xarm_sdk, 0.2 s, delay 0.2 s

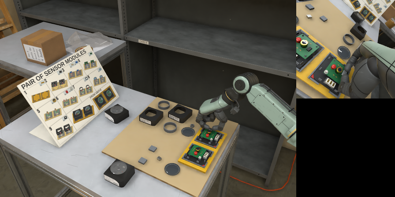R 496 -205 45, -11 2 -99, 98 -15 -11, 3, tips 22 40 129, 24 69 131, 8 54 75, -13 52 68. Base. Camera 416 696 829, 30 -76 -58, -94 -34 -3
arm.set_servo_cartesian([495.7, -205.1, 44.6, -173.8, 0.0, 81.5])
arm.set_gripper_position(19)
arm.move_thumb(22.5, 39.8, 128.8)
arm.move_index(24.2, 69.3, 131.2)
arm.move_middle(8.2, 53.6, 75.3)
arm.move_ring(-13.4, 51.6, 67.9)
base.move(0.0, 0.0, 0.0)

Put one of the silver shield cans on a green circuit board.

arm.set_servo_cartesian([495.9, -204.8, 39.1, -173.9, -0.1, 81.6])
arm.set_gripper_position(0)
arm.move_thumb(23.4, 46.5, 125.8)
arm.move_index(25.8, 63.5, 128.1)
arm.move_middle(8.2, 53.5, 75.9)
arm.move_ring(-13.3, 51.0, 68.1)
